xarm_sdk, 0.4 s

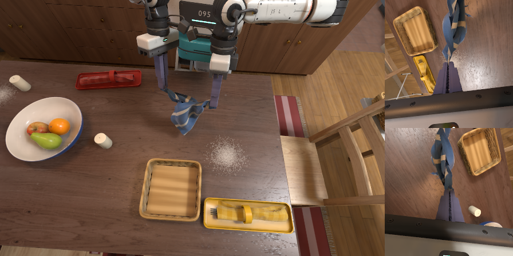R 476 -88 254, 35 5 -93, 84 -45 30, 2. L 518 97 262, 35 4 -94, -94 1 -35, 3. Base. Camera 854 82 754, -42 -7 -90, -19 98 2
right.set_servo_cartesian([475.8, -88.2, 254.4, 162.3, -11.4, 65.8])
right.set_gripper_position(13)
left.set_servo_cartesian([518.0, 96.9, 262.2, -159.6, 2.4, -89.8])
left.set_gripper_position(18)
base.move(0.0, 0.0, 0.0)

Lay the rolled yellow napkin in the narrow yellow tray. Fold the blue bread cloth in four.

right.set_servo_cartesian([490.9, -99.3, 270.9, 155.3, -9.1, 75.9])
right.set_gripper_position(0)
left.set_servo_cartesian([510.3, 99.7, 276.8, -154.1, 2.0, -87.2])
left.set_gripper_position(39)
base.move(-0.1, 0.0, 0.0)
